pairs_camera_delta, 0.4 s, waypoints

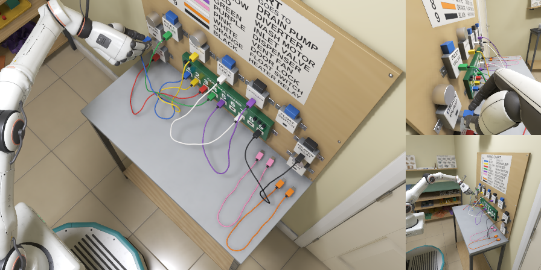R -197 -315 1402, 52 -16 84, 67 69 -28, 3, tips 21 50 177, 22 83 178, 10 64 89, -14 61 79, -31 60 72. Base. Camera 1368, -1 -38 -92

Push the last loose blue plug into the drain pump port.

position x=+5 y=-5 z=+1 rotation rx=+1.0 ry=-1.8 rz=+3.4 grip=-3 thumb thumb_x=+3 thumb_y=+25 thumb_z=-8 index index_x=+4 index_y=-24 index_z=-9 middle middle_x=+0 middle_y=+0 middle_z=+0 ring ring_x=+0 ring_y=+0 ring_z=+0 little little_x=+1 little_y=+0 little_z=+0 | base forward=+0 left=+0 turn_left=+0.0
